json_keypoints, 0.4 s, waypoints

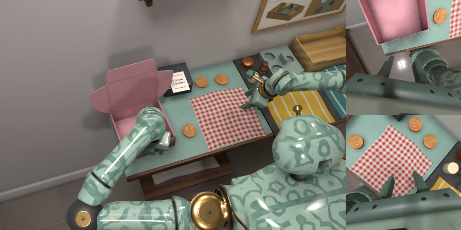R 517 -73 106, 32 26 -91, 83 -54 13, 50. L 364 333 167, 9 -3 -100, -36 -93 0, 50. Base. Camera -79 427 1145, 49 -17 -86, -24 -97 5
{"right": {"points": [479.3, -103.8, 215.5, 488.5, -53.8, 101.4, 546.3, -91.7, 110.7]}, "left": {"points": [353.4, 336.7, 286.5, 351.5, 300.3, 166.9, 376.9, 365.9, 167.2]}, "base": [0.0, 0.0, 0.000]}

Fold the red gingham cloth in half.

{"right": {"points": [448.8, -143.2, 197.5, 421.9, -122.4, 77.2, 478.6, -163.1, 77.8]}, "left": {"points": [353.7, 336.7, 286.5, 351.8, 300.3, 166.9, 377.2, 365.9, 167.2]}, "base": [0.1, 0.1, 0.000]}
